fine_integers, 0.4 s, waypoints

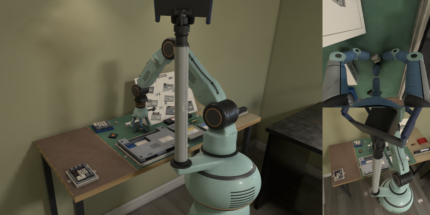R 439 232 855, 0 -1 -100, -96 30 0, 33, tips 0 -25 132, 21 12 133, -21 12 133. Base. Camera -958 622 1617, 86 -32 -39, -33 -94 3
43931,23200,85509,18624,-25264,104,3266,0,-2451,13217,2065,1244,13294,-2123,1197,13284,0,0,0

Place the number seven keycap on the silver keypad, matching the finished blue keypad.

43954,23203,85539,18600,-25383,-1,1952,0,-1740,13272,1416,857,13302,-1445,827,13245,-1,5,0
